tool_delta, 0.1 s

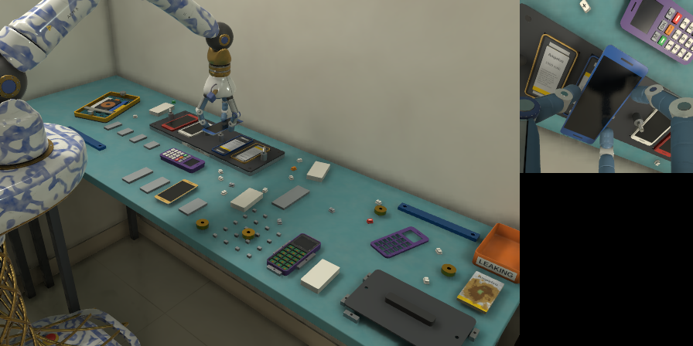R -100 619 1322, -1 100 1, -76 -1 65, 64, tips 0 -41 147, 34 20 146, -34 20 147. Base. Camera 1516, 1 51 86, 100 -2 0

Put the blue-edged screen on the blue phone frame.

R471491526500499500485t500504499i499497500m500498500 B500500500
